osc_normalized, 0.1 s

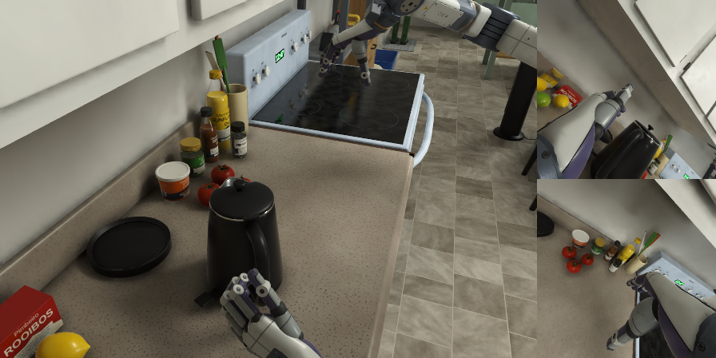R 619 -85 1222, 0 0 -100, 100 0 0, 96, tips 15 -12 123, 21 106 124, 4 106 125, -13 107 122, -28 104 102. L 462 446 1094, 61 -78 15, -70 -62 -37, 0, tips 64 -96 80, 23 -81 105, 5 -84 111, -13 -78 106, -32 -68 91. Base. Camera 208 812 1560, 48 -69 -54, -82 -58 0

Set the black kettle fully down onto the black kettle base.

[0.000, 0.000, 0.000, 0.000, 0.000, 0.000, -1.00, 0.000, 0.000, 0.000, 0.000, 0.000, 0.000, 0.000, 0.000, 0.000, 0.000, 0.000, 0.000, 0.000, 0.000, 0.000, 0.001, 0.007, -0.034, -0.054, 0.035, 0.086, 1.00, 0.000, 0.000, 0.000, 0.000, 0.000, 0.000, 0.000, 0.000, 0.000, 0.000, 0.000, 0.000, 0.000, 0.000, 0.000, 0.000, 0.000, 0.000]
